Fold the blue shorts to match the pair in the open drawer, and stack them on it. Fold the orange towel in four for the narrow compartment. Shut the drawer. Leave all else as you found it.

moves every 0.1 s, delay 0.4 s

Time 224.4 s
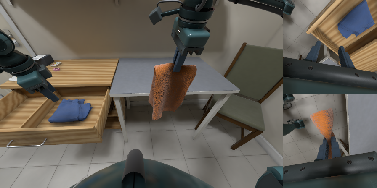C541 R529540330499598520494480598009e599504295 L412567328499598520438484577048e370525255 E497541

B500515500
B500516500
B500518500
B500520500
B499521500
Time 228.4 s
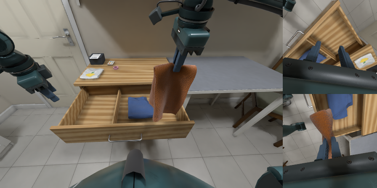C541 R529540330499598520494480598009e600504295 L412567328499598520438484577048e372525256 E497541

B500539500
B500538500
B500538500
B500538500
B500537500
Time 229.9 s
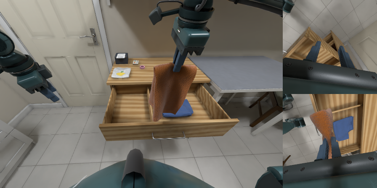C541 R529540330499598520494480598009e600504295 L412567327499598519438484577048e372525256 E497541

B500526499
B500525500
B500523501
B500522500
B500521500
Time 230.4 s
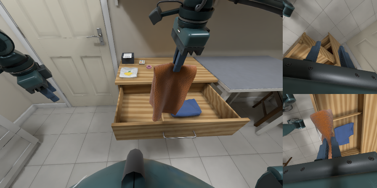C541 R529540330499598520494480598009e600504295 L412567328499598520438484577048e371525256 E497541

B500519500
B500518500
B500516500
B500515500
B500514500
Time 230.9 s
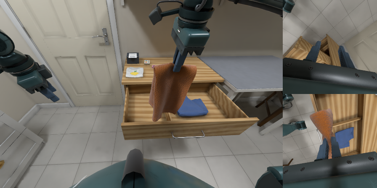C541 R529540330499598520494480598009e599504295 L412567327499598519438484577048e371525256 E497541

B500513500
B500511500
B500509500
B500507500
B500506500
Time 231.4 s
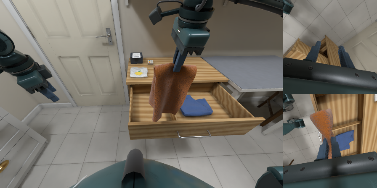C541 R529540330499598520494480598009e599504295 L412567327499598520438484577048e371525256 E497541

B500504500
B500503500
hold
hold
hold
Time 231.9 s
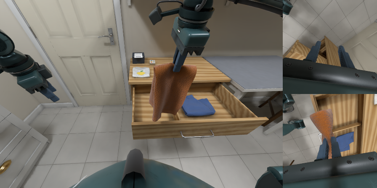C541 R529540330499598520494480598009e599504295 L412567328499598520438484577048e370525255 E497541

hold
hold
hold
hold
hold
hold
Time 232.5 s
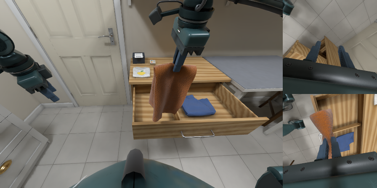C541 R529540330499598520494480598009e598504295 L412567327499598520438484577048e370525255 E497541

hold
hold
hold
hold
hold
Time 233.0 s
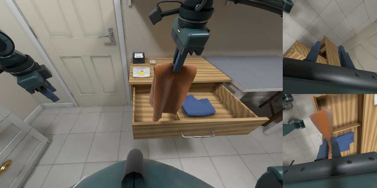C541 R529540330499598520494480598009e598504295 L412567328499598520438484577048e370525255 E497541

hold
hold
R499500503
R498500507
R497501513
R496502519501499500500
